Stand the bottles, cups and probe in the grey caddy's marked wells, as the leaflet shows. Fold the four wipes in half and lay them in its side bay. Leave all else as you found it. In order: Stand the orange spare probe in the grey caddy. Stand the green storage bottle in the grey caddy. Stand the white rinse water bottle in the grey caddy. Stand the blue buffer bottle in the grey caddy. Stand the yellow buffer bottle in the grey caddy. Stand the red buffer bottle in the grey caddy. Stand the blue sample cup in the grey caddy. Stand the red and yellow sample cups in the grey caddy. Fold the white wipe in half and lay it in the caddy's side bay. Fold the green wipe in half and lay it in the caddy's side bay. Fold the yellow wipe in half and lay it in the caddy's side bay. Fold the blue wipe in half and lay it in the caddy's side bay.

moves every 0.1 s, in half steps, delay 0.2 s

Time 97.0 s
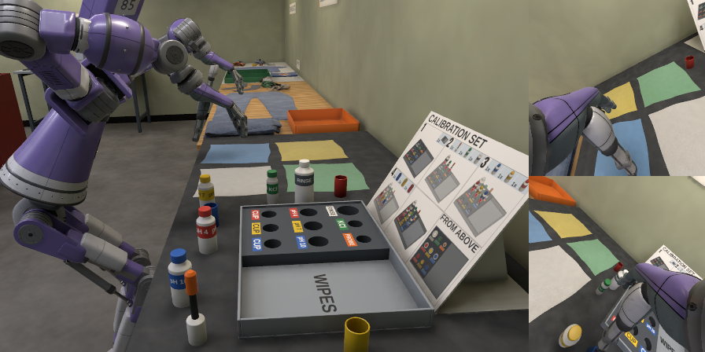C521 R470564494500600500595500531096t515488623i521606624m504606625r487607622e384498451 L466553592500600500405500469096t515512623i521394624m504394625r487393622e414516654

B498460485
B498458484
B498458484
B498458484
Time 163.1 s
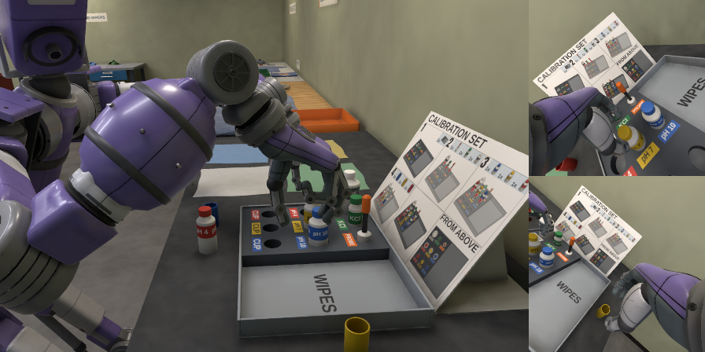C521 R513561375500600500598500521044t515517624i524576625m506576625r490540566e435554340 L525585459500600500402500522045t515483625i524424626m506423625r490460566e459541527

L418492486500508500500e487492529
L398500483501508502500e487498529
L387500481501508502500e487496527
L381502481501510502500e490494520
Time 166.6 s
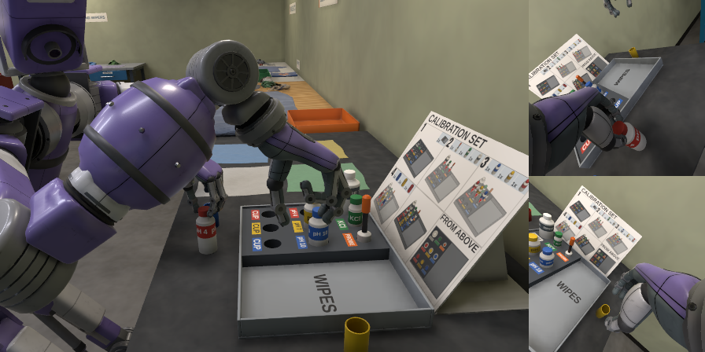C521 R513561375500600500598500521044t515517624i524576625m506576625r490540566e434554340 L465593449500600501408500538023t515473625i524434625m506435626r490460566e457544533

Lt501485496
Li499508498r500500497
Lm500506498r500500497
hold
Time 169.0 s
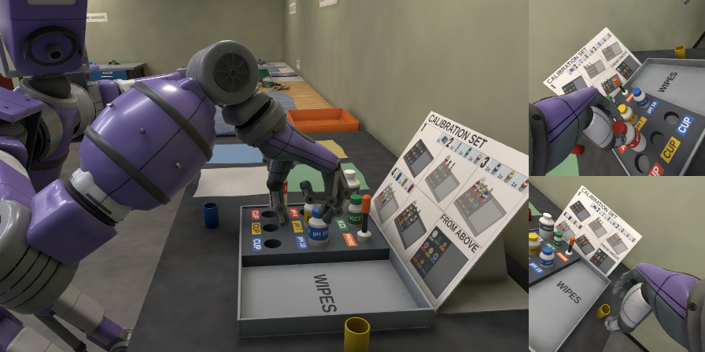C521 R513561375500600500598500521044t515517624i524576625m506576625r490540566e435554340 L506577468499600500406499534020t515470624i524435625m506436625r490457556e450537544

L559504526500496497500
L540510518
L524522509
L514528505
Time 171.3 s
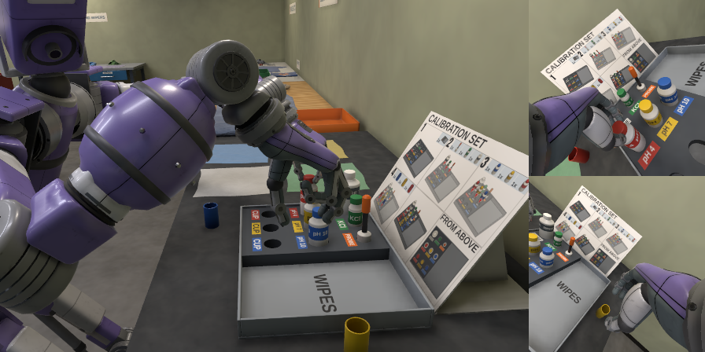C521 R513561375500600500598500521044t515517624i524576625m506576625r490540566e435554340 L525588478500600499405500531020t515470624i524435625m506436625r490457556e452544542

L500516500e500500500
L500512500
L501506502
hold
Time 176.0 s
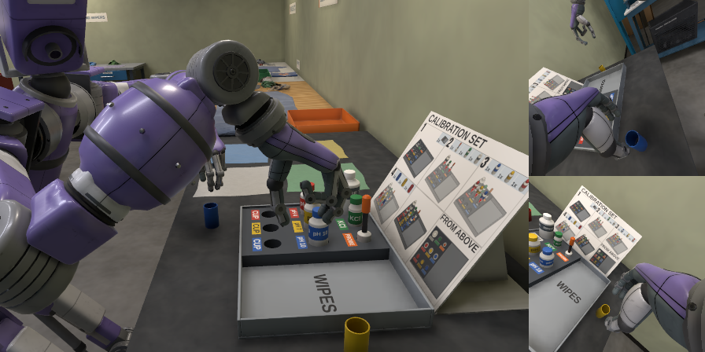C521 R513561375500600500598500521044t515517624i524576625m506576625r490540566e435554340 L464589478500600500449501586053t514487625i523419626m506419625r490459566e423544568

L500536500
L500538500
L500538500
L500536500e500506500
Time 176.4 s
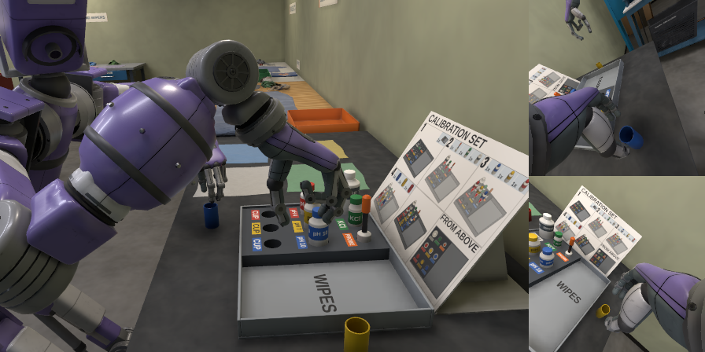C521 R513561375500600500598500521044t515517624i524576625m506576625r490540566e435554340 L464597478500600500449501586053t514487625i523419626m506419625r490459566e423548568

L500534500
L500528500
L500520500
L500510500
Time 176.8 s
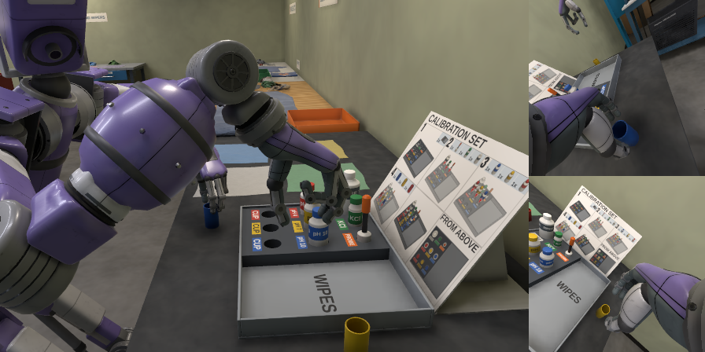C521 R513561375500600500598500521044t515517624i524576625m506576625r490540566e435554340 L464603478500600500449501586053t514487624i523419626m506419625r490459566e423550568

L500506500
hold
hold
hold
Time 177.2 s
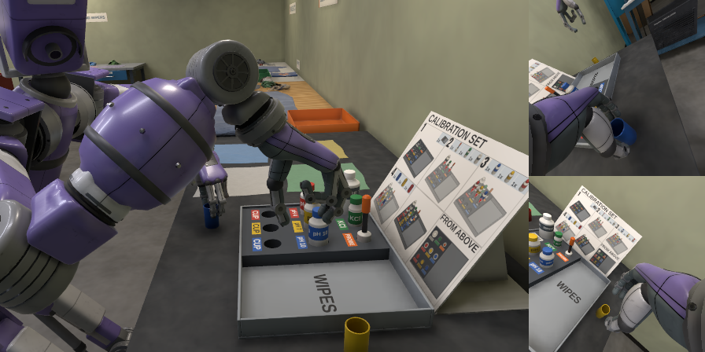C521 R513561375500600500598500521044t515517624i524576625m506576625r490540566e435554340 L464606478500600499449501586053t514487625i523419626m506419625r490459566e423551568

Lt501493500i500505500m500505500
hold
Li500505500m500505500
Lt500496500i500506500m500505500
Lt500496500i500506499m500505500
Li500507499m500505500
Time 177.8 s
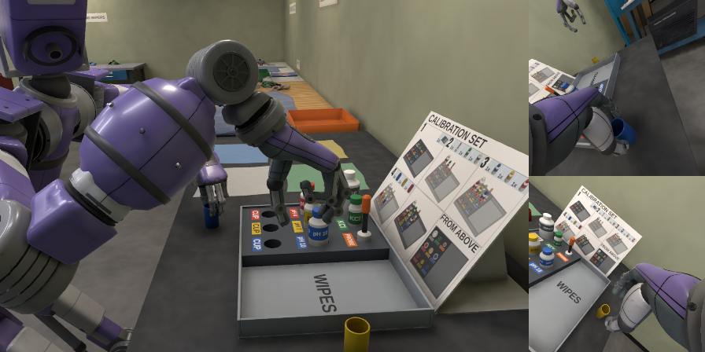C521 R513561375500600500598500521044t515517624i524576625m506576625r490540566e435554340 L464606478500600499449501586043t515481625i523424626m506424625r490459566e423551568

Lt500496500i500506500m500505500
Lt500495500m500505500
Lt499500500i500498500m500505500
Lt500497499i500502499m500501500
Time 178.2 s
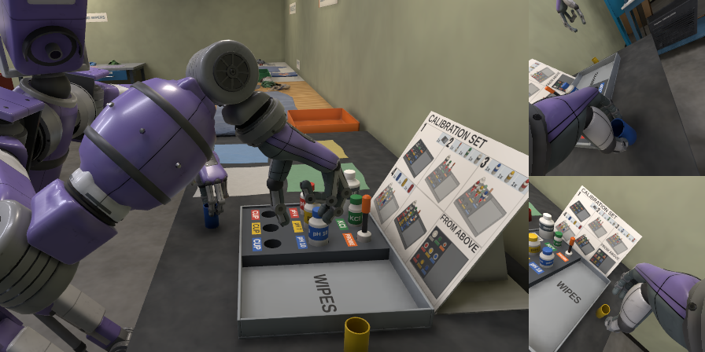C521 R513561375500600500598500521044t515517624i524576625m506576625r490540566e435554340 L464606478500600499449501586033t515478625i523431625m506430625r490459566e423551568

Lt500492498i500505499m500502499r500500499
Lt501486497i500508499m500504498r500500497
Lt501490498i500506499m500504498
Lt501490498r500500497
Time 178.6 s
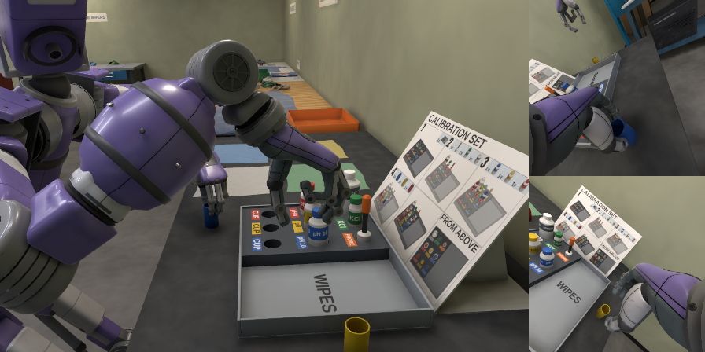C521 R513561375500600500598500521044t515517624i524576625m506576625r490540566e435554340 L464606478500600499449501586031t515477624i524431625m506431626r490459566e423551568

Lr500500497
Li499506499m500504499
Lt501489498r500500497
L500496500
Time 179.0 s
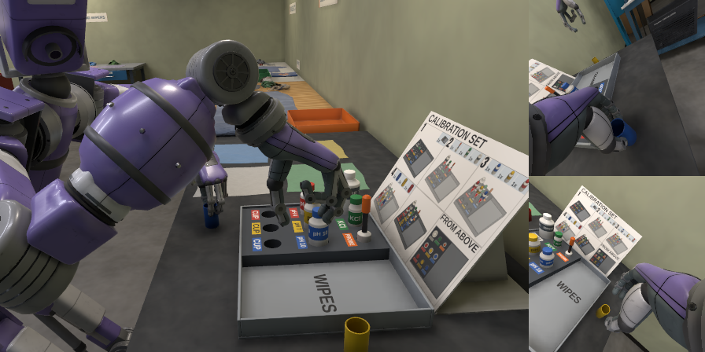C521 R513561375500600500598500521044t515517624i524576625m506576625r490540566e435554340 L464606478500600499449501586030t515477624i524432626m506432625r490459562e423551568

L500490500m500505499r500499497
L500476500i499507498r500499497
L500462500t502488497m500505498
L502450496r500499498
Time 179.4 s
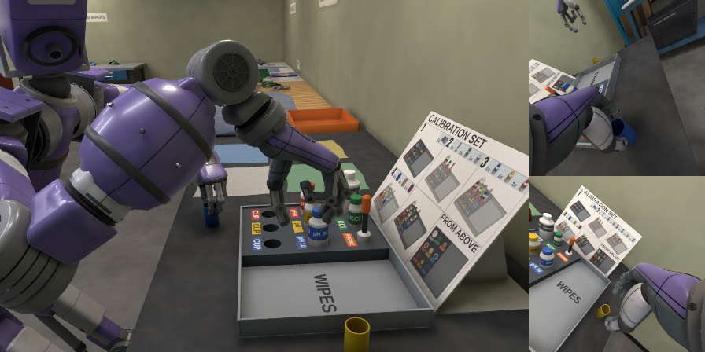C521 R513561375500600500598500521044t515517624i524576625m506576625r490540566e435554340 L464606478500600499449501586030t515476624i524432626m506431625r490459559e422551568

L504444495
L511448487500498500500r500499499
L520460480501492502500t501487497
L533472468501484502500i498508498
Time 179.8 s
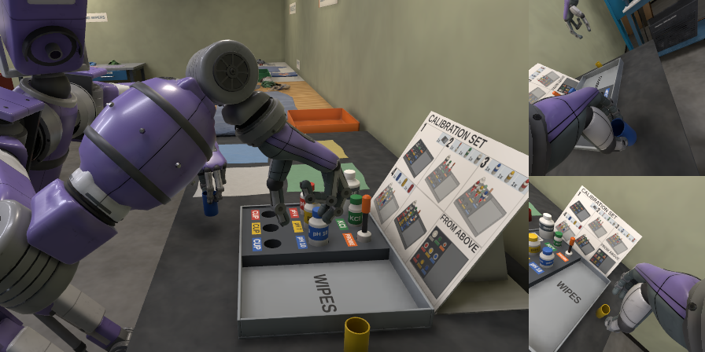C521 R513561375500600500598500521044t515517624i524576625m506576625r490540566e435554340 L464596478501600499449501586029t516476624i524432626m506432625r490458556e423547568

L542484456500478500500
L551494448500472500500
L558498440500470500500e573496437
L566500434500468500500
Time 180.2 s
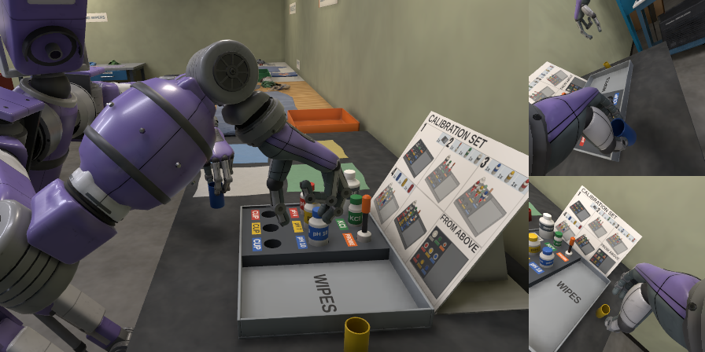C521 R513561375500600500598500521044t515517624i524576625m506576625r490540566e435554340 L470590472500600500441500581029t516476624i524432626m506432625r490457555e432546563

L567500433500468497500
L566502431500466497500
L565502433499466498500
L564502435500468500500
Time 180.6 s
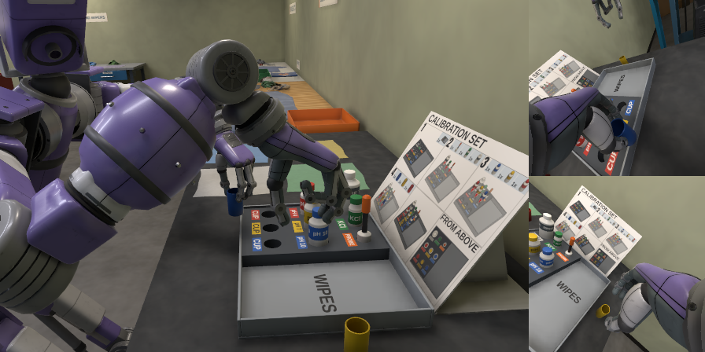C521 R513561375500600500598500521044t515517624i524576625m506576625r490540566e435554340 L481590461499600500427499568029t516476624i523432625m506432625r490457555e447546549

L557500443502472499500e540494423
L547502453500476497500e530494433
L535506464500480497500e521498447
L523514478500486500500
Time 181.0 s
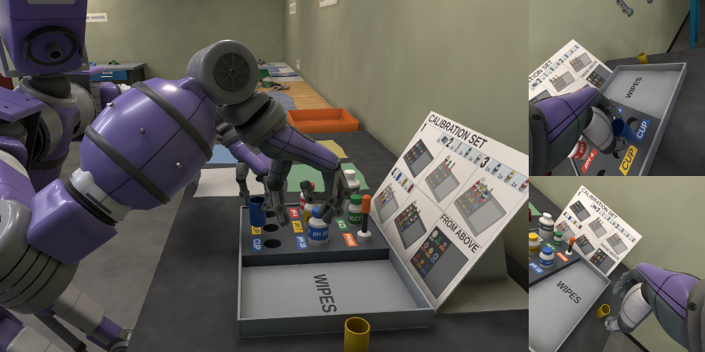C521 R513561375500600500598500521044t515517624i524576625m506576625r490540566e435554340 L496590446499600500412499548029t516476624i523432625m506432625r490457555e457546532

L517524485
L508528491
L504524495
L502514499499500498500
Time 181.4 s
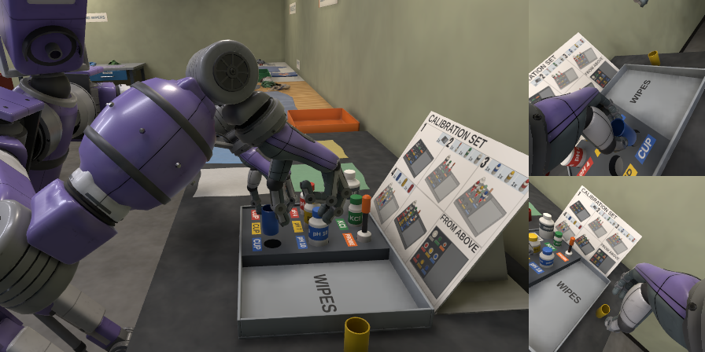C521 R513561375500600500598500521044t515517624i524576625m506576625r490540566e435554340 L502592441499600501408499538029t516476624i523432625m506432625r490457555e461546524

hold
L500504500
L500502500
hold
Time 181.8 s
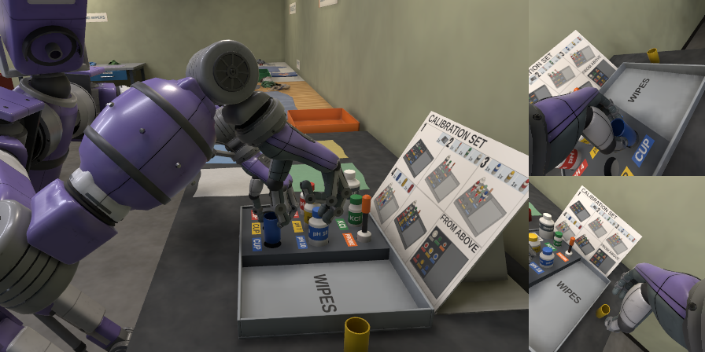C521 R513561375500600500598500521044t515517624i524576625m506576625r490540566e435554340 L502596440500600500408500538029t516476624i523432625m506432625r490457555e461549523

hold
L500504503497500500500
L500508503494500499500
L500512503
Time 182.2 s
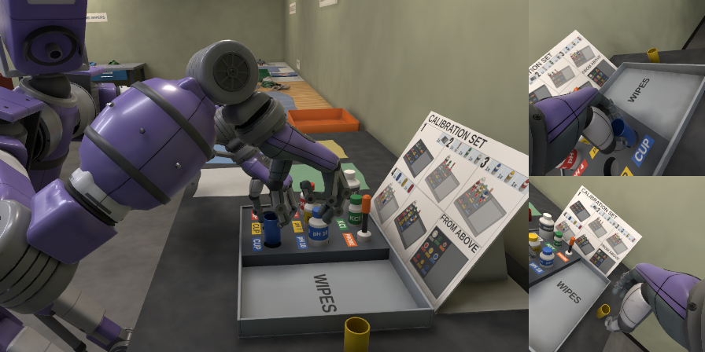C521 R513561375500600500598500521044t515517624i524576625m506576625r490540566e435554340 L502596440500600500408500538029t516476624i523432625m506432625r490457555e460549523

L498510501497500500500
L498510501
L500510500
L500512500
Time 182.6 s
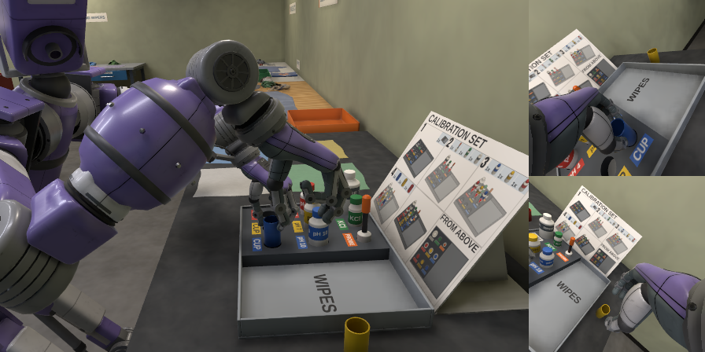C521 R513561375500600500598500521044t515517624i524576625m506576625r490540566e435554340 L502598440500600497408501538029t516476624i523432625m506432625r490457555e460551525

L500514500
L500516500
L500518500
L500520500
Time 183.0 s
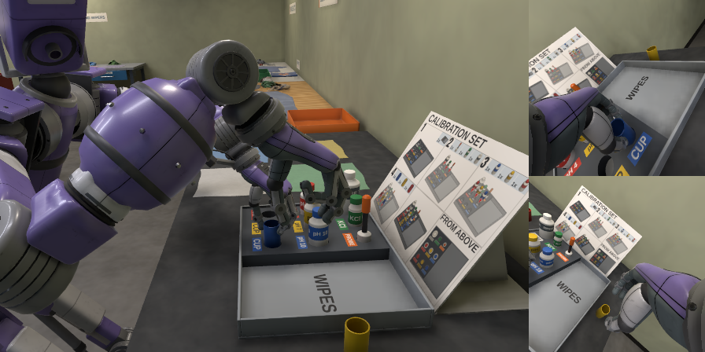C521 R513561375500600500598500521044t515517624i524576625m506576625r490540566e435554340 L502601440500600497408501538029t516476624i523432625m506432625r490457555e460552525

L500518500
L500514500
L500508500
L500504500
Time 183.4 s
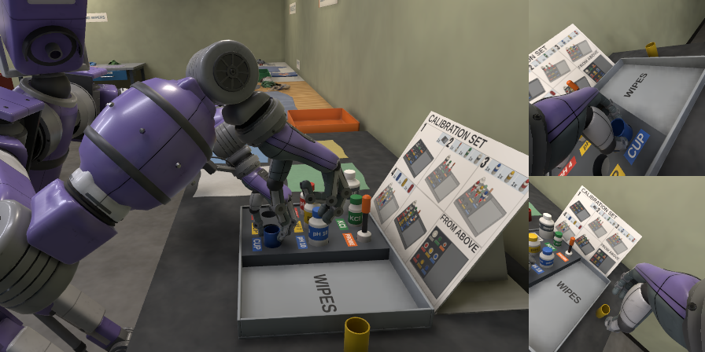C521 R513561375500600500598500521044t515517624i524576625m506576625r490540566e435554340 L502605440500600497408501538029t516476624i523432625m506432625r490457555e459554525

L500502500
hold
hold
Lt500487498
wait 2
Lt500494499i500504499m500502500
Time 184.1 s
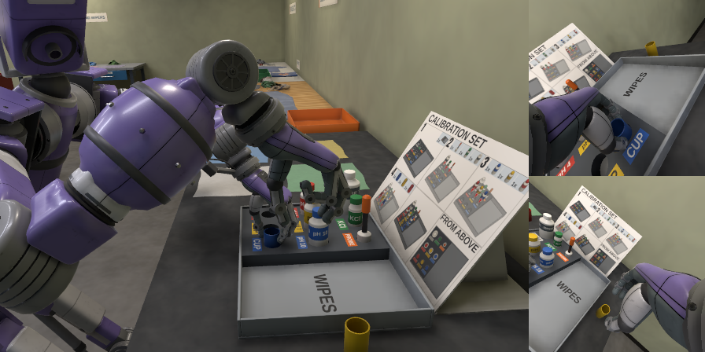C521 R513561375500600500598500521044t515517624i524576625m506576625r490540566e435554340 L502605440500600497408502538029t515476624i523432625m506432625r490457555e459555525

Lt501500500i500500501m500501500
Lt500501500i500499500m500499500
Lt500502500i500498500m500498500
Lt500502499i500498499
Lt500503500i500497500m500497500
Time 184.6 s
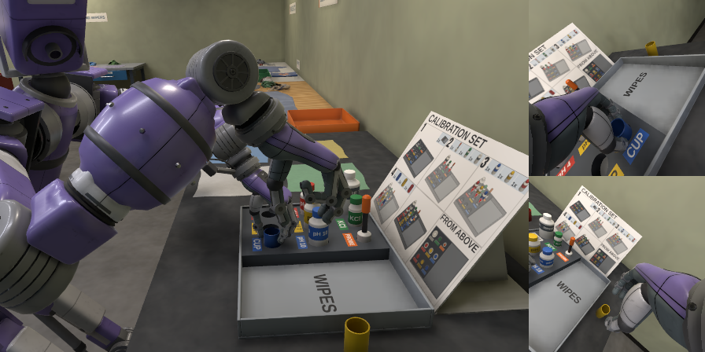C521 R513561375500600500598500521044t515517624i524576625m506576625r490540566e435554340 L502605440500600497408501538032t515478625i524430626m506431625r490457555e459555525

Lt500507500i500492500m500492500r500501504
Lt500506500r500503506
Lt500504500r500503507
Lm500498500r500501506
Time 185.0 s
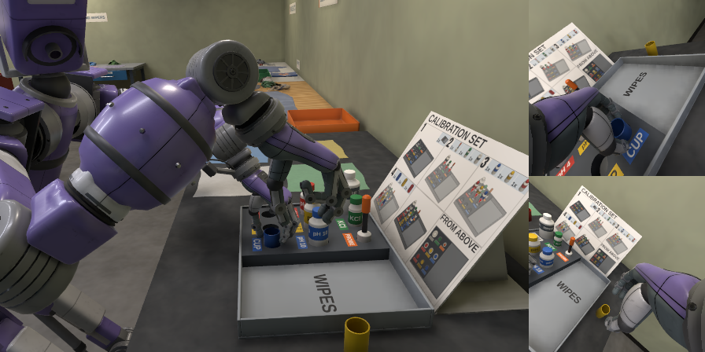C521 R513561375500600500598500521044t515517624i524576625m506576625r490540566e435554340 L502606440500600497408501538040t515481624i524426626m506427625r490458556e459555525

Lr500500504
Lr500499503
hold
Lr500500501
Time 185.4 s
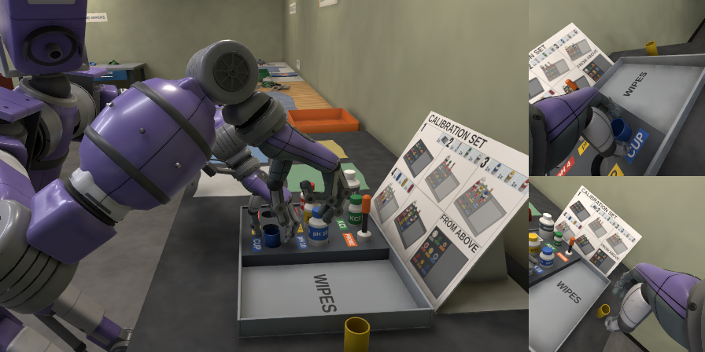C521 R513561375500600500598500521044t515517624i524576625m506576625r490540566e435554340 L502606440500600497408501538049t515485624i524422626m506422625r490460564e459555525

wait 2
R502502499t500495500i500506500m500505500 L500492500t500502500i500497500m500497500
R504506499 L500480500e503482500
R506510498 L500464500
R509514498 L500450500
R512520496 L500440500
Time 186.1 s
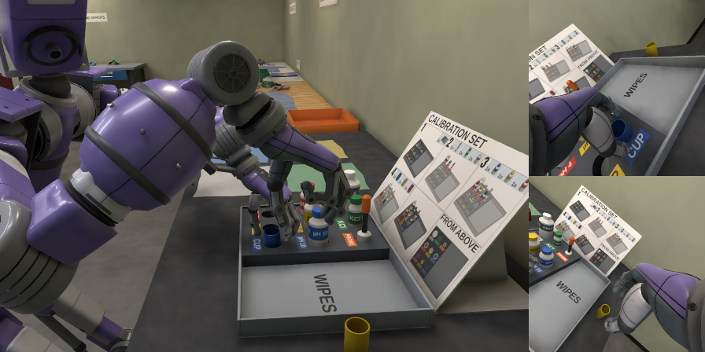C521 R513562375500600500598500521051t515514624i524580625m506580626r490540566e435554340 L502604440500600497408502538052t515487624i524419626m506420625r490460566e459554525

R516524495 L500436500
R520528493 L500436500
R522532493500502500500 L501438502e501462502
R522534493 L503442510e499462506
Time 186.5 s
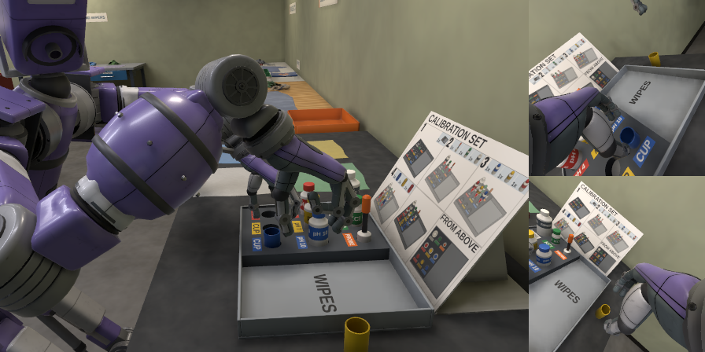C521 R516566374500600500598500521054t515512624i524581625m506581626r490540566e435556340 L502592440501600497408502538053t515487624i524419626m506419625r490460566e460548525

R522532493 L509448526500498500500
R522532493 L517466550500494500500
R522532493 L526482575503492500500
R521532495500502500500 L533496595503490500500
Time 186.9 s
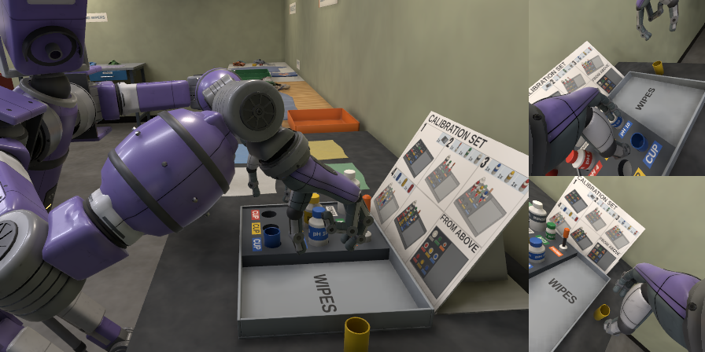C521 R520572373499600500598501520054t515512624i524581625m506581626r490540566e436558342 L502581443501600497407502538053t515487624i524419626m506419625r490460566e460541527

R521532495 L537500607503488500500e467500564
R522532493 L540502615501486502500e463500565
R521532492 L544502617503486500500e461498561
R520532493 L550502608503488500500
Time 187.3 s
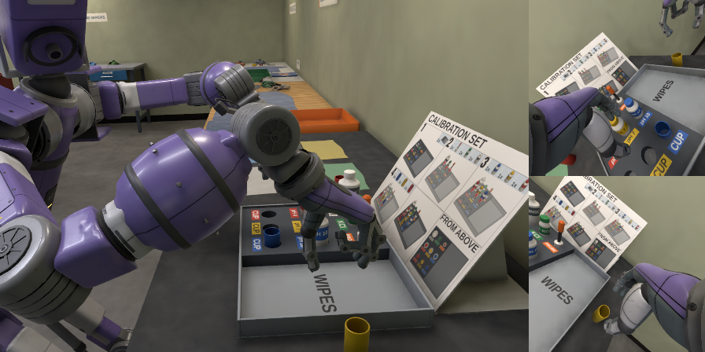C521 R524578371499600500598501519054t515512624i524581625m506581626r490540566e437560343 L508578458501600498405501532053t515487624i524419626m506419625r490460566e454541538

R518532494500502500500 L557506604503488500500
R515528497 L567510597500488500500
R512524496 L574514594500486500500
R508524497 L582516588500486500500
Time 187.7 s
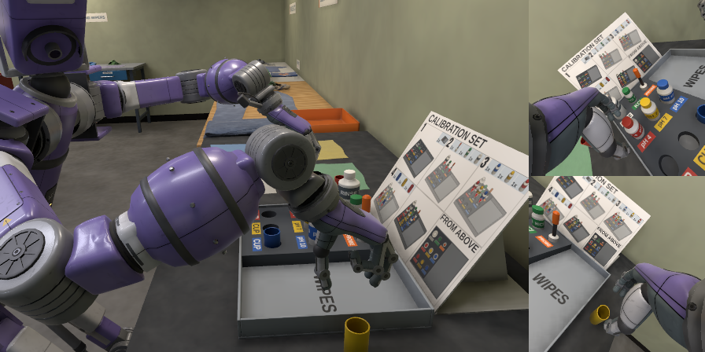C521 R529585370499600500598501519054t515512624i524581625m506581626r490540566e439562345 L518579483500600500403500523053t515487624i524419626m506419625r490460566e448541548

R506522498 L585516581502488499500e514502482
R504522499 L585516579502488499500e520500473
R504520499 L584514577500488497500e524502465
R503520498 L573514565500490497500e528504460
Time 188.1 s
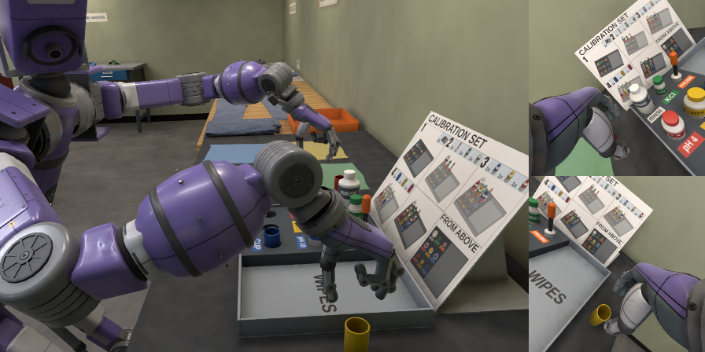C521 R531590369499600500598501518054t515512624i524581625m506581626r490540566e439564346 L534582502499600500401499514053t515487624i524419626m506419625r490460566e448543547

R502522499 L559516553502492499500
R502524499 L542520536502494499500
R502518499 L529522523
R500520500 L516532511
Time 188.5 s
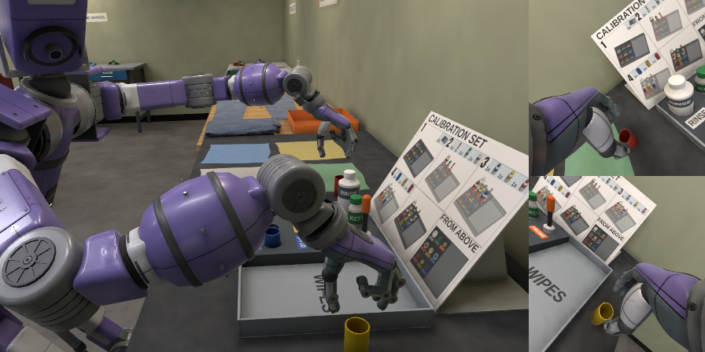C521 R531595369499600500598501518054t515512624i524581625m506581626r490540566e439566347 L549585516499600499400499507053t515487624i524419626m506419625r490460566e454543539

R500520500 L509536506
R500522500 L503538500
R500522500 L502538499
R500520500 L502538499
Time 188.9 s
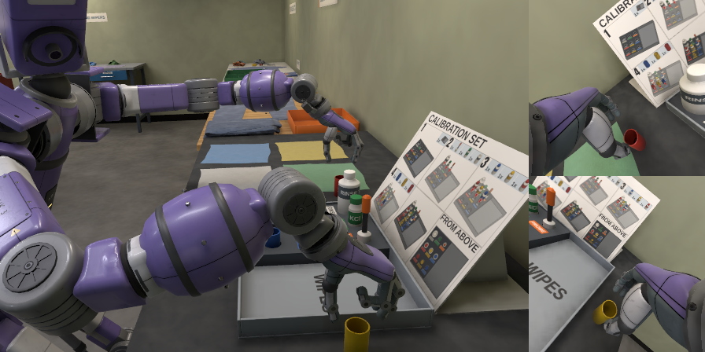C521 R532599369499600500598501518054t515512624i524581625m506581626r490540566e438568347 L553591520500600500400500505053t515487624i524419626m506419625r490460566e456546535

R500520500 L502540499
R500520500 L500540500
R498520501 L500538500
R500514500 L500530500
